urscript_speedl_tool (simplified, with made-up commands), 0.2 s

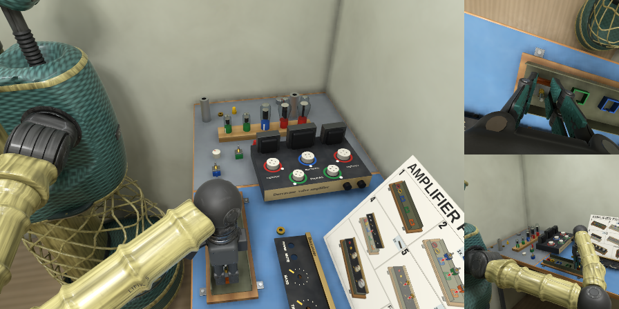R -47 639 350, 0 100 0, -9 0 100, 25. Base. Camera 685, -3 64 76, 100 5 0

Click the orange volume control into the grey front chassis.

speedl(in_tool([0.000, -0.001, -0.020, 0.00, 0.00, 0.00]), a=5)
rq_move(255)
set_base([0.000, 0.000, 0.00])
